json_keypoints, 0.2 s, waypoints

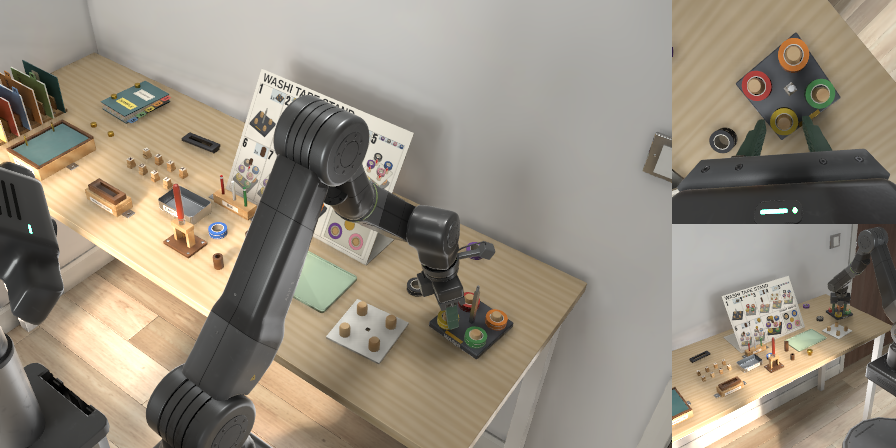R 592 -113 46, 16 -14 -98, -65 -76 0, 52. Base. Camera -324 -536 1126, 60 46 -66, 61 -79 1
{"arm": {"points": [573.1, -96.7, 163.2, 615.7, -85.7, 45.9, 569.0, -140.7, 46.0]}, "base": [0.0, 0.0, 0.000]}

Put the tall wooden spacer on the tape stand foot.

{"arm": {"points": [569.7, -77.3, 201.7, 612.1, -66.2, 84.3, 565.5, -121.2, 84.4]}, "base": [-0.2, -0.6, 0.000]}
